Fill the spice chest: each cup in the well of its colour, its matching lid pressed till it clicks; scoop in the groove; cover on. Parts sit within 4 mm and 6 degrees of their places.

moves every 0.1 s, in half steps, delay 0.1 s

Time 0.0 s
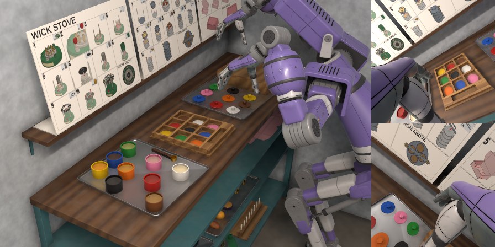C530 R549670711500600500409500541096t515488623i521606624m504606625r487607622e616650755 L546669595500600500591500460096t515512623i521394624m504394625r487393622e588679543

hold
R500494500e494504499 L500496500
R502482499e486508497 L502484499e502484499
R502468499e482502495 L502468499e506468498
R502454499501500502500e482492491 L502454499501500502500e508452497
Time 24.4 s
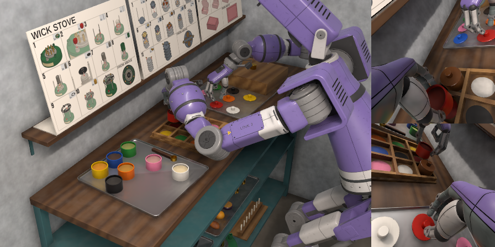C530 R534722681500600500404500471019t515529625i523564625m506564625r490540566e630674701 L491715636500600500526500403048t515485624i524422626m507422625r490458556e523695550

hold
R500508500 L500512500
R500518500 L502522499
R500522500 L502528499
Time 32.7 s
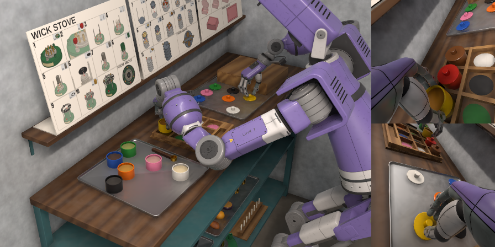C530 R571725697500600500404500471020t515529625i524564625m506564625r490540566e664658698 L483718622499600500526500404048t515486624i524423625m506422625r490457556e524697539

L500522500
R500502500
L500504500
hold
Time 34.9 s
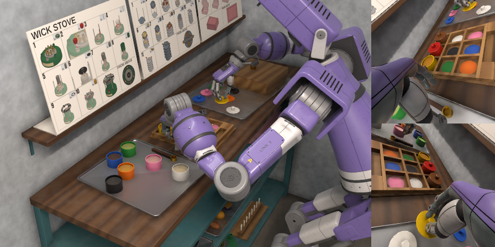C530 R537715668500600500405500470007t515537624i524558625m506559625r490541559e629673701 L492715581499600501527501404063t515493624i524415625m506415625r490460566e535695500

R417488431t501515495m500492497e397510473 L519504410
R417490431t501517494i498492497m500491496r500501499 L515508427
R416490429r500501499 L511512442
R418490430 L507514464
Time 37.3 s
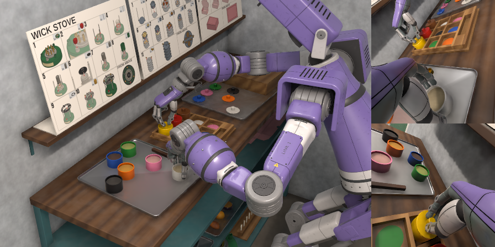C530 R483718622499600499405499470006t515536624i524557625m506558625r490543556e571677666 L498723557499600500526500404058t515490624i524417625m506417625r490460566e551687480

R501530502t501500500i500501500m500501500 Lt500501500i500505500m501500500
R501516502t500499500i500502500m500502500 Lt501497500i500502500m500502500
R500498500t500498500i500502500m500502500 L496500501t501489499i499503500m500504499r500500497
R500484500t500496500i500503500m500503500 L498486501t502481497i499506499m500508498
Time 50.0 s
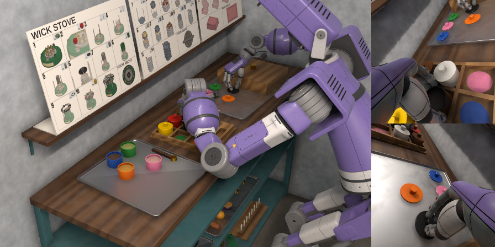C530 R554725714500600500404500471010t515533625i524558626m507557626r490540566e646669701 L506721628500600500526500404053t515488625i524420626m506419626r490457556e528703539

R470462445t501511496i499497498m499496497r500501498 L462458473500488500500t500504500r500502506
R454470422t502519494i498495497m499495496r500500497 L439470457500486500500m500497500r500503507
R447480408t502518494i498493497m500493496e463504503 L421488445500484500500r500501505
R442486401i499492497r500500497e453508503 L412496439500482500500r500500504
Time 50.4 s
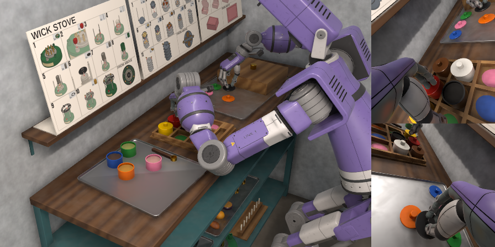C530 R547717701500600500404500471008t515535624i523558625m506557625r490540564e643668702 L496714621500600500534500406063t515492625i524415626m506414626r490460562e525699536

R442488401t501515495i499491497r500500497e447512500 L413498440500482500500r500500503
R443488398e440518497 L411498440500482500500t500499500
R444488400r500500497e433516495 L411498440500484500500
R442488401e426514490 L412500439498484501500
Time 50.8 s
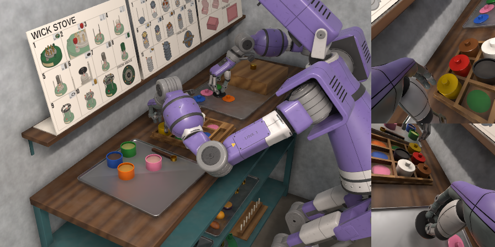C530 R535715680500600500404500471007t515535624i524558625m507557625r490540561e632671702 L478713608501600500546500411063t515492625i524415626m506414626r490460566e523695530

R442486401 L413498440499482503500
R442486401r500501498 L417500443501482502500
R444488403 L426504449500484500500
R444486403 L440512458498484501500
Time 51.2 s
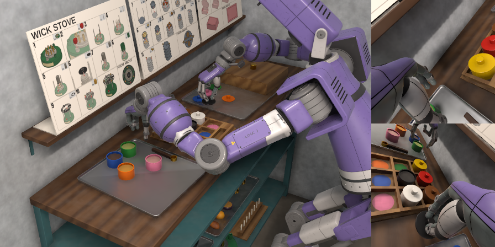C530 R523712659501600500404500471007t515535624i524558625m507557625r490541558e615674698 L460713596501600501557500418062t515492625i524415626m506414626r490460566e522691527

R446488403r500501498e412502463 L455520470499486503500
R447490405e417498460 L476524482501492502500
R448490410 L490522492500496500500
R457500426
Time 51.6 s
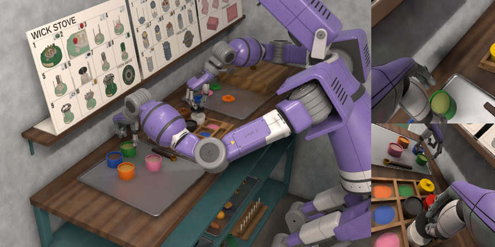C530 R512710639501600500404501471007t515535624i524558625m507557625r490542556e596675690 L452717590500600501563500422062t515492625i524415626m506414626r490460566e521690526

R466514443 L500506500
R482522466
R494522487
R499514498
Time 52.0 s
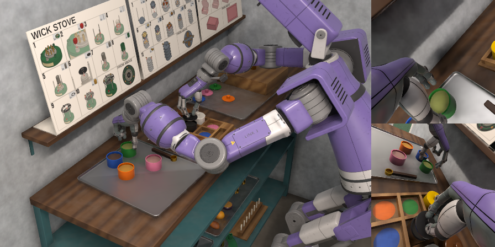C530 R506713628501600500404501471007t515535624i524558625m507557625r490542556e586677682 L451719590500600500563500423062t515492625i524415626m506414626r490460566e521691526

hold
hold
R500510500 L500510500
R499522498 L500520500
R500526500 L500524500
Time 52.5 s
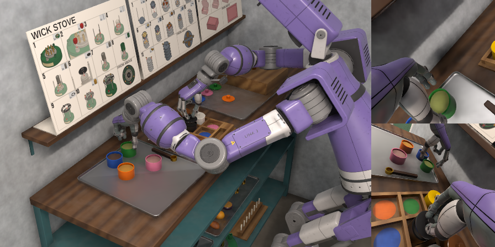C530 R505714628500600500404500471007t515535624i524558625m507557625r490542556e586678682 L451719590500600500563500423062t515492625i524415626m506414626r490460566e521691526

R500524500 L500520500t500498500i500502500m500503500
R498526501 L501514502t500493500i500508500m500505500
R500532500t501512496i498494498m499494498r500501500 L501508502t500491500i500505500m500505500
R500532500t500505499i500499500m500498500 Lt500496500i500505500m500505500
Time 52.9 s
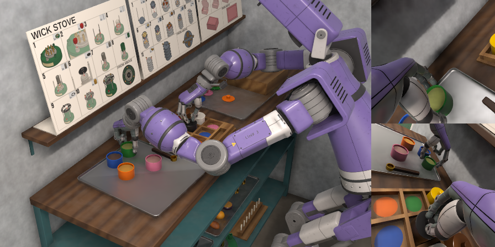C530 R505718628500600500404500471007t515534624i524557625m507556625r490542556e587680682 L452723590500600500563500423058t515490625i524417626m506417626r490460566e522692527

R501528502t501500500i500501500m500501500r500499500 L496504501t500501500i500504500m500505500
R501514502t501499500i501502500m500502500r500499500 Lt500498500i500503500m500502500
R501498502t500498500i500503500m500503500 Lt501489499i499504500m500504499r500499498
R500482500t500497500i500504500m500503500e496484505 Lt501481497i499506499m500505498r500500497
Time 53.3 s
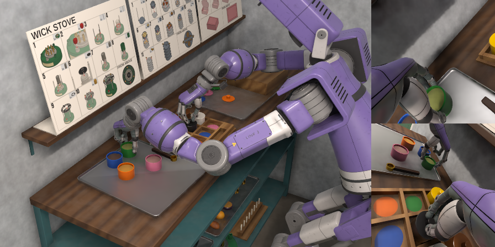C530 R505718628500600500404500471009t515534624i524558625m506557625r490542556e587680682 L452724590500600500563500423051t515488625i524422626m506421626r490460566e522693527

R501466504t500496500i500504500m501504500 L500498500t501481497i499507499m500506498
R509460530r500500501 L502484499t501481497i499510498m500509498r500500497
R518464558t500499500m500504500r500499505 L507468503500502500500r500500497
R527482586i500501500r500498506 L530460516500510500500
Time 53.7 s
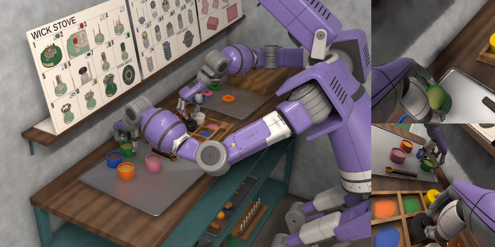C530 R506713630500600500404500471017t515530624i524562625m507562625r490542556e587677684 L452723590500600500563500423048t515484624i524422626m506420625r490460563e522692526

R533500601r500498506 L557458531500518500500r500500497
R534510607t500500501r500500505 L581468541500522500500e505504487
R534510607i499501501r500500504 L596480548500522500500
R534510607e567488532 L603486551500524500500r500499498
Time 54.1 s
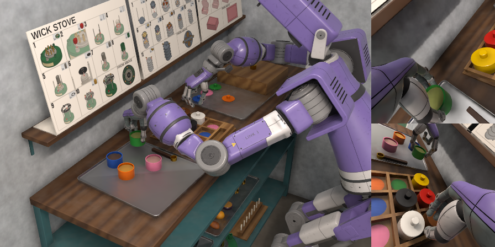C530 R512712651500600500404500471019t515530624i524563625m507564625r490540563e600676692 L462715596500600500554500416048t515485624i524422625m506421625r490460559e522692525

R535512612 L605486552499524498500
R534510610r500500501 L600486551499524498500
R534512610 L596490548501524497500r500499498
R534512610 L581500541501522497500
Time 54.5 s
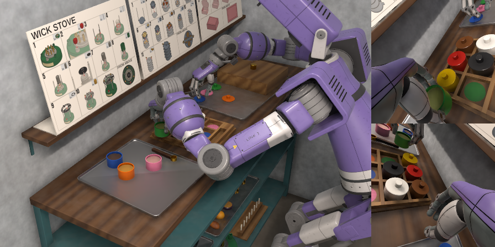C530 R519714674500600500404500471020t515530625i523564626m507564625r490540566e614674698 L484711606499600500540500408048t515485624i524422625m506421625r490459557e524695525

R534512607 L559512530500518500500
R534512607 L534520518500512500500
R534512607e523490506 L516522509
R533510606 L504514502501502497500
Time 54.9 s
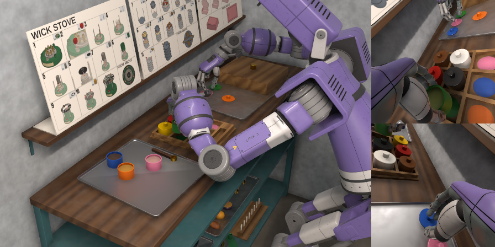C530 R527716697500600499404500471020t515530625i523564626m507564625r490540566e622673700 L497713613499600500527500404048t515485624i524422625m506421625r490458556e525698528

R533510601
R527514586
R519516564 L500500500
R513516540
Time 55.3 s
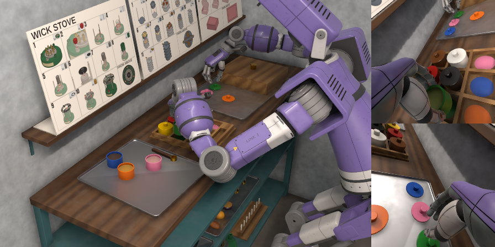C530 R533719718500600499404500471020t515530625i523564626m507564625r490540566e623672701 L497715613500600500526500404048t515485624i524422625m506421625r490458556e526699528

R507516522
R503512508
hold
hold
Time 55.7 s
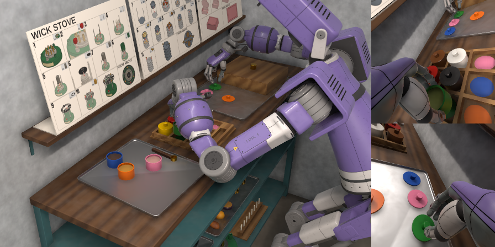C530 R535722724500600499404500471020t515530625i523564626m507564625r490540566e622673700 L497715613500600500527500404048t515485624i524422625m506421625r490458556e526699528

hold
R501510502 L500510500
R501520502 L502522499
R500522500 L502528499
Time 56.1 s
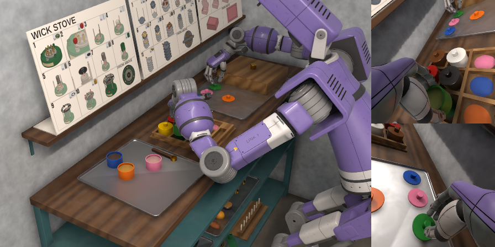C530 R535723724500600500404500471020t515530625i523564626m507564625r490540566e622674700 L497717613500600500527500404048t515485624i524422625m506421625r490458556e526699527

R500518500 L500524500
R500512500 L500524500
R500506500 L500520500
L500514500
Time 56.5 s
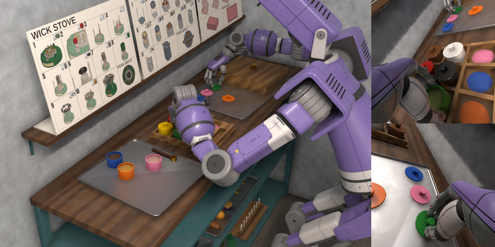C530 R535726724500600500404500471020t515530625i523564626m507564625r490540566e622675700 L498722613500600500526500404048t515485624i524422625m506421625r490458556e528701526

hold
Rt501500500 Lt500482497r499499500
hold
Rt501504500i500496500m500498501 Lt500486498i499507499m500506499r500499500
Rt500506500i500494500m500496501 Lt500495500i500502500m500502500r501500500
Ri500493499m500495500 L500500500501502502500t500501500i500499500m500499500r501501500
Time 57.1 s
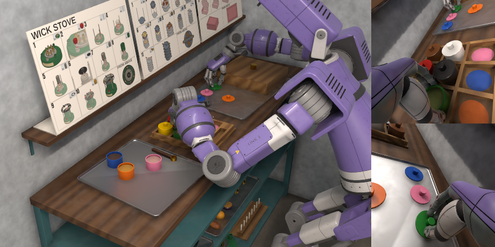C530 R535726724500600500404500471018t515531625i524563626m507563625r490540566e622675700 L498723613500600500527500404048t515485624i524422625m506421625r490457556e528702526

Rt500506499i500493499m500494499 Lt500501500i500499500m500499500
R500500500t500507499i500498499m500494499 L500498500500500500500t500502500i500498500m500498500
R500488500t500503499m500499499 L500484500t500502500i500498500m500498500
R497472495t501509497i499496498m499497498r500500499 L498470497t500506500i500494500m500494500r500501502
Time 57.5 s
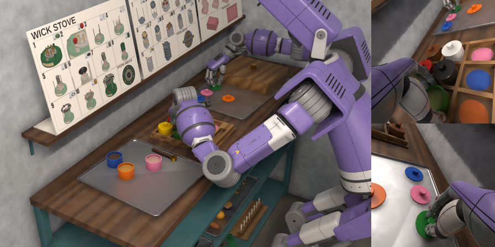C530 R535726724500600500404500471010t515534625i524559626m507559626r490540566e622675700 L498723613500600500526500403053t515487625i524420625m506419625r490458556e528702526

R491460472t502515495i498492498m499494497r500500497 L487460477m500495500r500501505
R482460445t502516494m499493497e509482506 L475462452t500504500m500497500r500501506
R471468418i498492497r500500497 L461474425t500501500r500501506
R465480403t502516495i499491497m500493497r500500497 L453494409r500501505
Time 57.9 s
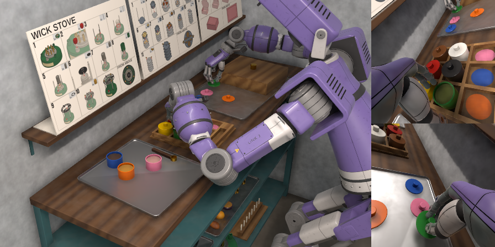C530 R533719716500600500404500471007t515536624i523558626m506559625r490540563e623673701 L494715607500600500526501403063t515492625i524414625m506414625r490459561e527698523

R464486394t502516494 L447502401m501500500r500501504
R464486394m500492497r500500497 L445504402
R463486397r500500497 L450504408
R462486395e464498493 L452504412
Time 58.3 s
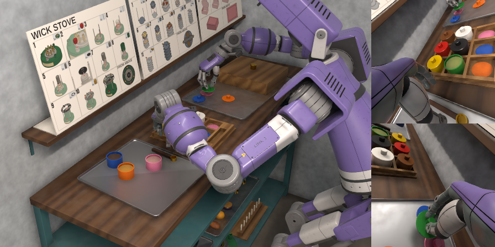C530 R525715694500600500404500471007t515536624i524558626m506559625r490540560e621673700 L483715586500600501526501403063t515492625i524414625m507414625r490460565e529694509

R462486395t501516494r500501498e457498490 L460506423
R462488395e452502487 L469510441
R464490394e448502484 L481516465
R465486398r500501499e442506479 L490516482
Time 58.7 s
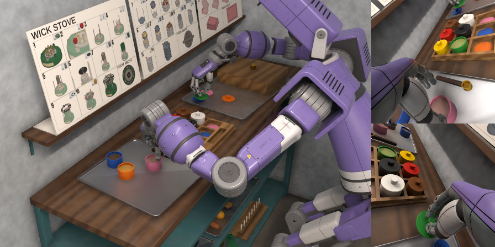C530 R517713671500600500404500471007t515536624i524557626m506559625r490541558e613673698 L476717571500600501526501403063t515492625i524414625m507414625r490460566e532691501

R465486398e439504474 L495510493
R463486397
R463486397r500501499
R464488394
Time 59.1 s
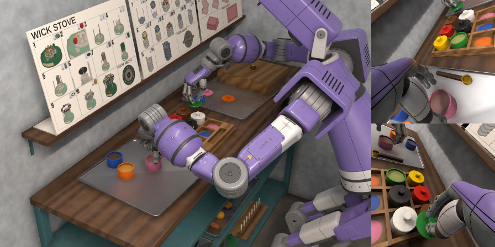C530 R510710649500600500404500471007t515536624i524557626m506559625r490542557e600673692 L475718570500600500526500403063t515492625i524414625m507414625r490460566e532691501

R463488397
R463488397e432492450
R465490398
R467496406
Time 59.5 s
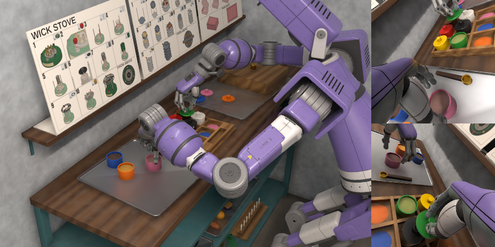C530 R502707627500600500404500471007t515536624i524557626m506559625r490543556e585673682 L475718570500600500526500403063t515492625i524414625m507414625r490460566e532691501

R476512429
R485530452
R493534478
R498526494t502515495i497491496m500492496
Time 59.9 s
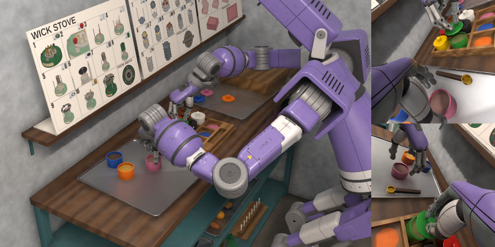C530 R498711614501600500404501471007t515536624i524557626m506559625r490543556e575674672 L475718570500600500526500403063t515492625i524414625m507414625r490460566e532691501

hold
R501506502
hold
hold
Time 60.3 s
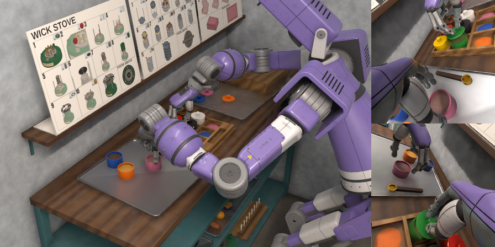C530 R498714614500600500404500471007t515536624i523557625m507558625r490543556e575676671 L475718570500600500526500403063t515492625i524414625m507414625r490460566e532691501

R499510498 L500512500
R499522498 L502522499
R499526498 L502526499
R500524500 L500520500t500498500i500503500m500503500
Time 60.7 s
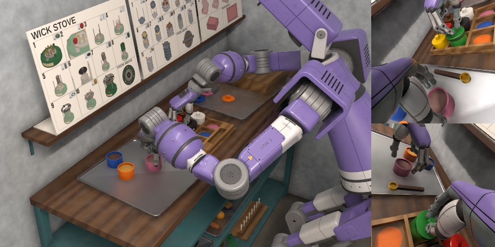C530 R497717613500600500404500471007t515536624i523557625m507558625r490543556e576678671 L475721570500600500526500403063t515492625i524414625m507414625r490460566e533692501

R500528500 L500514500t500492500i500505500m500508500
R500532500t501512496i499494498m499494497 L500508500t500490500m500505500
R500532500t500504499i500498500m500498500 Lt500496500i500505500m500505500
R498528501t501500500i500501500m500501500 Lt500502500i500505500m500501500
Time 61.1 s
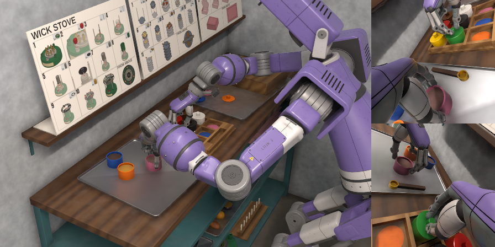C530 R497718613499600499404499471007t514535624i523557625m506558625r490543556e576680671 L476724570500600500526500403052t515486625i524419625m507419625r490460566e534693501

R498514501t500499500i500502500m501502500e501498504 Lt500500499i499500500
R501498502t500498500i500503500m500503500 L496502501t501492499i499502500m500503499r500499499
R501482502t500497500i500504500m500503500 Lt501484498i499504500m500506499r500500497
R501466504t500495500i500505500m500504500 L498496501t501482498i499508499m499508498
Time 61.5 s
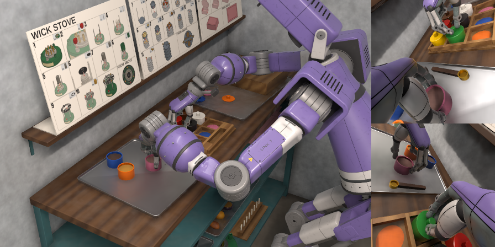C530 R497718613501600500404501471012t514533624i524559625m507561625r490543556e576678671 L475724570500600500526500403050t515486624i523421625m507420625r490460565e534693501

R507460529 L503484501t500485498m499509498r500500497
R518466558r500498504 L506470505t500484498i499510499m500511498r500500497
R525482587r500499505 L521458527
R530500601r500499505 L541458550t501483497r500500497
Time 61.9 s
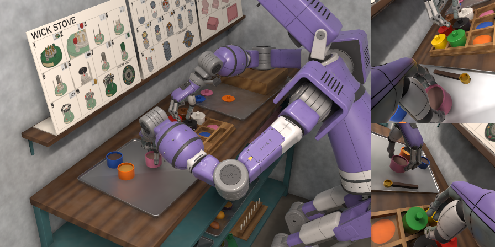C530 R500711622500600500404500471019t514529624i524564625m507564625r490541558e578675676 L476720571500600500526500403048t515485624i523422625m506421625r490460561e533692500

R533510608r500499506e568496558 L560468570i500508499r500500497
R533512608r500499505 L571478583
R531510610 L574482587r500499498
R531512610r500500502 L574484587
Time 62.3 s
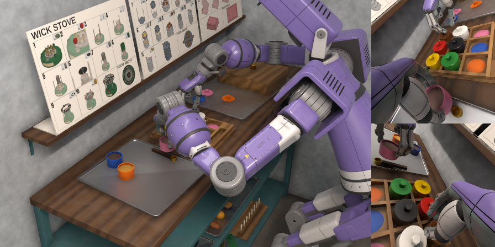C530 R506712645500600500404500471020t514529624i524564625m507564625r490540565e592675687 L489713586500600500526500403048t515485624i524423626m507421625r491460558e531693505

R530512608 L571484587
R531510610 L575484589r499499499
R533512608e556494525 L574484587
R532512611e551490521 L574482587
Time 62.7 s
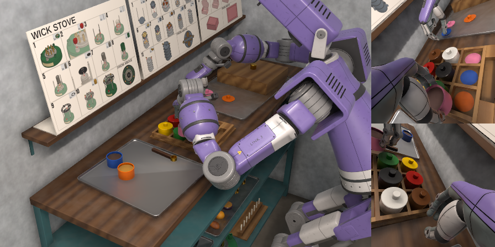C530 R513715668500600500404500471020t514529624i524564625m507564625r490540566e605675695 L504710605500600500526500404048t515485624i524423626m507421625r490458557e528697517

R531512610e543492517 L574482587r500499499
R532510607e535494512 L573484586
R530510605 L572490584
R529510599 L565498577
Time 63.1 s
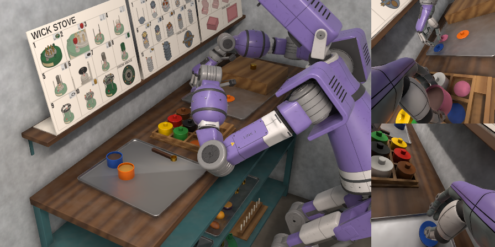C530 R519717691500600500404500471020t514529624i524564625m507564625r490540566e615673699 L520707624500600500526500404048t515485624i524423626m507421625r490457556e525699536

R524514581 L546522553
R519514564 L525542529
R511518541 L510544510
R505518521 L501532502
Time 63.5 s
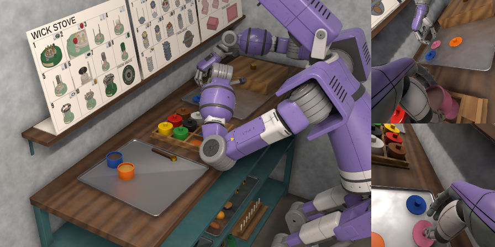C530 R524720707500600499404500471020t514529624i524564625m507564625r490540566e617674699 L528712634500600500526500403048t515485624i524423626m507421625r490457556e527702547

R503512508
L500506500
R500500500
hold
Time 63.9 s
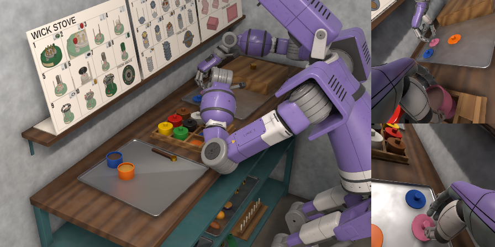C530 R525722709500600500404500471020t514529624i524564625m507564625r490540566e617674699 L528715634500600500526500403048t515485624i524423626m507421625r490457556e529704546

R500502500
R500510500 L500510500
R502518499 L500522500
R502520499 L499526498
R500518500 L500526500
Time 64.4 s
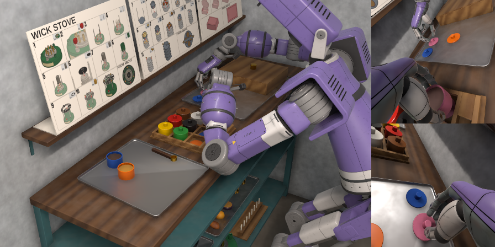C530 R525724709500600500404500471020t514529624i524564625m507564625r490540566e617675699 L528717634500600500526500403048t515485624i524423626m507421625r490457556e529705545

R500512500 L500524500
R500508500 L500522500
L502512499
hold
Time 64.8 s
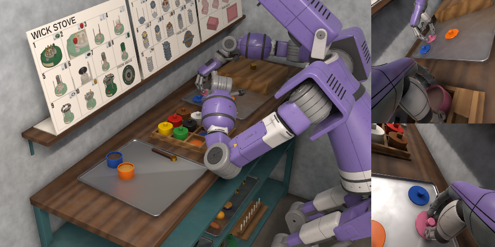C530 R525727709500600500404500471020t514529624i524564625m507564625r490540566e617676698 L528722634500600500526500403048t515485624i524423626m507421625r490457556e531707543

L500500500
Rt501501500
Ri500498500m500498500 Lt502486498i499506499m500507499
Rt501504500i500496500m500496500 Lt501495500i500502500m500502500
Rm500496500 Lt500501500i500499500m500499500
Ri500496500m500495500 Lt500501500i500499500m500499500
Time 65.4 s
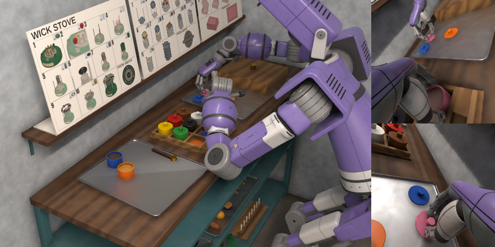C530 R525727709500600500404500471017t515530624i524562625m507563625r490540566e617676698 L528723634500600500526500403049t515485624i524422626m507421625r490457556e531707543

Rt500503500i500496500m500495500 L500496500t500502500i500498500m500498500
Rt500503500i500499500m500495500 L500484500t500502500i500498500m500498500
R500498500t500499500m499500500 L497468499500498500500t500506500i500494500m500495500r500501502
R500486500t501506498i499498499m499498498r500500499 L486452490500494500500t500505500r500501505
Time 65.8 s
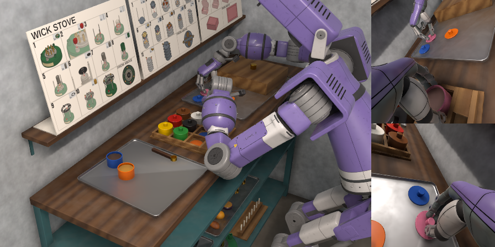C530 R525727709500600500404500471011t515532624i524559625m507558626r490540566e617676698 L528722634500600500526500403053t515488624i524420626m507419626r490457556e531707543

R501472494t501512496i499494498m499495497r500500497 L469446480500490500500r500501506
R500460468m500495498e513480508 L441462460500484500500t500501500r500501505
R503460437r500500497 L418486444500480500500r500501505
R503468408i499494498m500495498r500500497 L408500437500478500500r500501504
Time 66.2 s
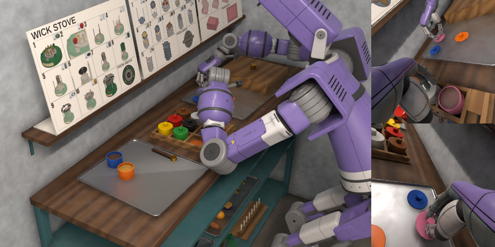C530 R525722707500600500404500471008t515534623i524558625m506557625r490540564e619674699 L522712630500600500533501406063t515492624i524415626m507414626r490459561e527702542

R504480396t501512496m500494497 L410504438500478500500
R503488391t501514496i498493498r500500497 L410504438500478500500r500500502
R504488386t501514495m499493497r500500497 L407504435500478500500
R503488387t501515495i498492497 L408504437500480500500
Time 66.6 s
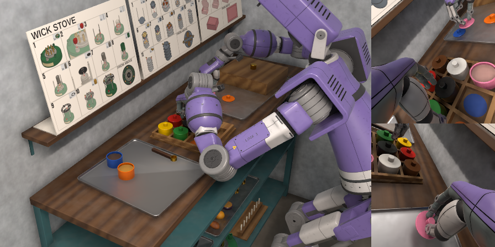C530 R526716686500600500404500471008t515534623i524558625m507557625r490540561e622673700 L502713616500600501548501412063t515492624i524415626m507414626r490460565e526700530

R504488388r500501497e478498496 L410504438498480501500
R504488388 L408504437498478501500
R503486387 L407504438500478500500
R503488394r500501499 L410504438500478500500
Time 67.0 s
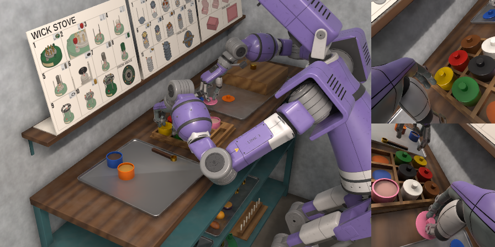C530 R527714662500600500404500471007t515535623i523558625m506557625r490541557e617673699 L483713602500600500561500421063t515492624i524415626m507414626r490459566e526697522

R503490401 L410504438499478503500
R503494416 L410504438499478503500
R503500430 L410504438500478500500
R503508454 L413504440500478500500
